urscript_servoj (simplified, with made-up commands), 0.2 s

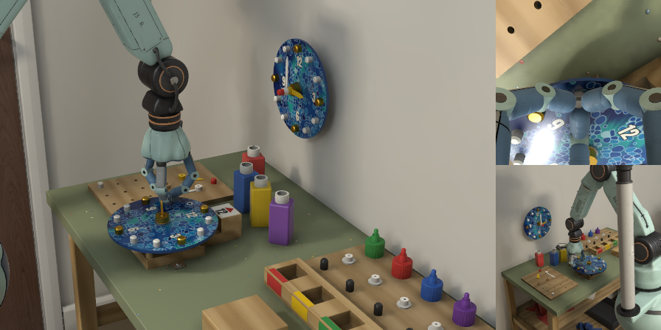R joints -2 25 121 0 25 69, 396 16 69, 1 0 -100, 40 -92 0, 6, tips 0 -11 133, 11 6 133, -8 6 132. Torso joints 278. Base. Camera -145 -1325 779, 43 81 -41, 88 -47 1
servoj([-0.0378, 0.4446, 2.1183, -0.0085, 0.4386, 1.2040])
rq_move(243)
set_thumb([0.000, -0.011, 0.133])
set_index([0.011, 0.006, 0.133])
set_middle([-0.008, 0.006, 0.132])
set_torso([0.278])
set_base([0.000, 0.000, 0.0000])

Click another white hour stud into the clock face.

servoj([-0.0421, 0.4529, 2.1171, -0.0137, 0.4313, 1.2132])
rq_move(232)
set_thumb([0.000, 0.007, 0.117])
set_index([-0.013, -0.008, 0.108])
set_middle([0.014, -0.008, 0.107])
set_base([0.000, 0.000, 0.0001])
